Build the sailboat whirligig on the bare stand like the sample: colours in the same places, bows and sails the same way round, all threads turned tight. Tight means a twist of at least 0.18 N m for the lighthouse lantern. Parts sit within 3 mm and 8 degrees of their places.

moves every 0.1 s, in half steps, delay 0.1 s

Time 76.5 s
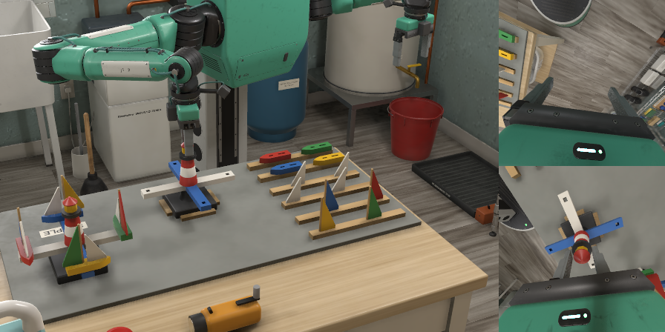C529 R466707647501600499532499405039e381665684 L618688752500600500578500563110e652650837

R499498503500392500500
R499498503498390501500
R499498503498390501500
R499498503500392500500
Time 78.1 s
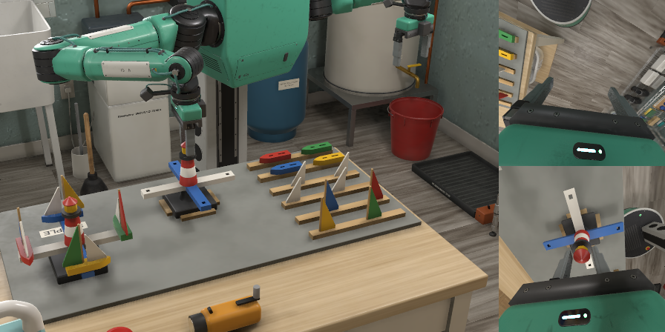C529 R466707647500600500456500590039e381665683 L618688752500600500578500563110e652650837

R498498501498390501500
R499498503500392500500
R499498503500392500500
R499498503500390500500
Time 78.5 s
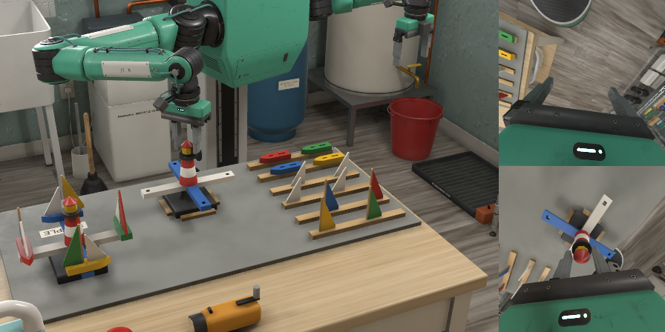C529 R466707647500600500408500538039e381665684 L618688752500600500578500563110e652650837

R501498502498390501500
R501498502497402499500
R501498502499418498500
R499498503500446500461
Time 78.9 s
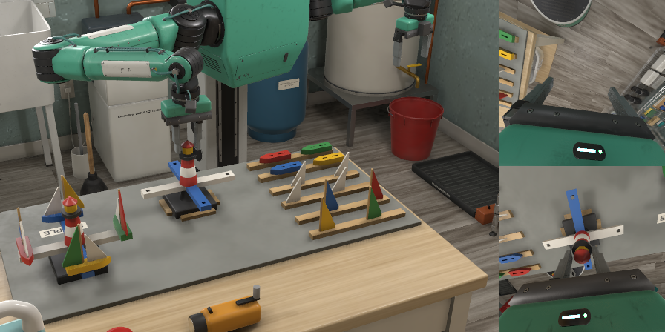C529 R466707647501600499411500454039e381665684 L618688752500600500578500563110e652650837

R499498503500476500500
R499498503500494500500
hold
R499498503500516500500
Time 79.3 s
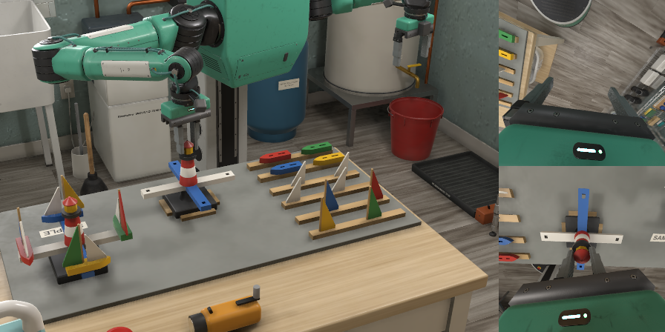C529 R466707647501600499421500439030e381665684 L618688752500600500578500563110e652650837

R499498503500542500500
R499498503500568500500
R500498504500592500500
R500498504502604499500
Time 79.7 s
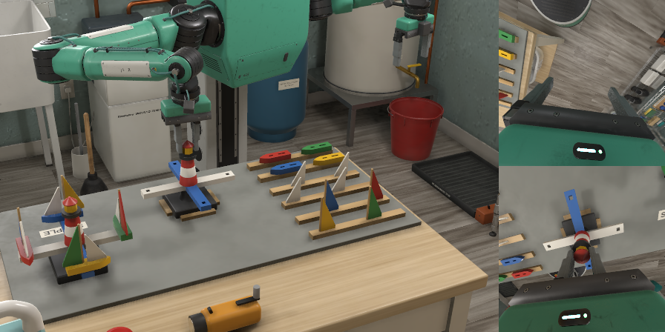C529 R466707647501600499407500464029e381665684 L618688752500600500578500563110e652650837

R502498504502608499500
R502498504500610500500
R502498504500610500500
R500498504501608497500
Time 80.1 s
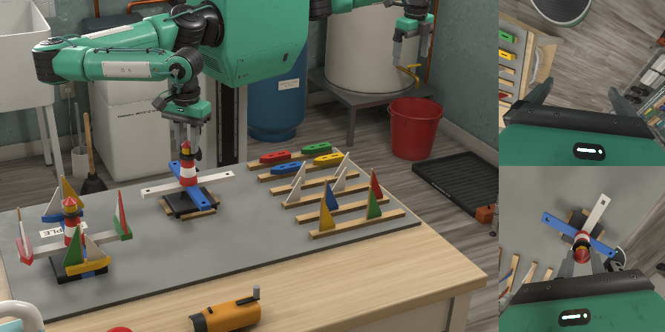C529 R466707647500600499415500552029e381665683 L618688752500600500578500563110e652650837

R500498504501608497500
R500498504500610500500
R502498504500610500500
R502498504502608499500
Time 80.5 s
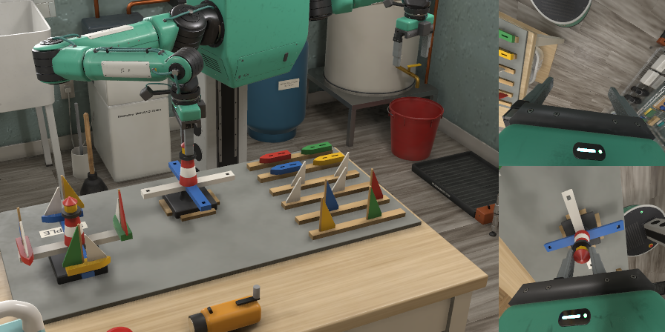C529 R466707647500600500480500598029e381665684 L618688752500600500578500563110e652650837

R502498504502608499500
R502498504500610500500
R502498504501610497500
R502498504501608497500
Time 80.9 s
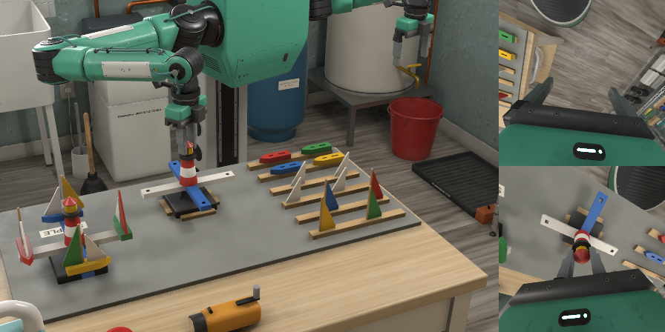C529 R466707647500600500558500582029e381665683 L618688752500600500578500563110e652650837

R502498504502608499500
R501498502502610499500
R501498502501610497500
R501498502499610498500
